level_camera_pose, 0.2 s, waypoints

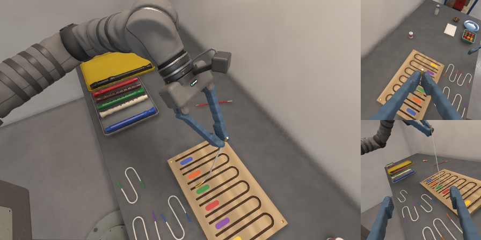R 3 461 -115, -8 27 96, 99 14 4, 124. L 77 356 185, 51 74 -45, -66 0 -75, 2. Camera 667, -2 83 55, 100 2 0
R501615221492527596599514504124 L519589296551574455434500425002

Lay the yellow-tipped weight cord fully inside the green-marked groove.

L526597300547574452429500430000
